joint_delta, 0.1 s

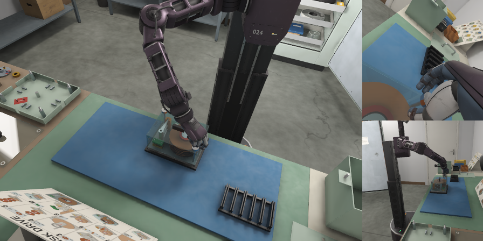R joints 81 56 -113 89 117 -30 -53, 491 -208 130, 1 -1 -100, 45 89 0, 31, tips 13 18 104, 20 60 105, 6 62 105, -8 33 55, -18 33 50. Torso joints 826. Base. Camera 995 -225 799, -67 -6 -74, -14 99 5

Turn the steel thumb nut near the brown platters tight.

R464462562383563434414499t500500500i501499500m500499500r500500500l500500500 B500500500
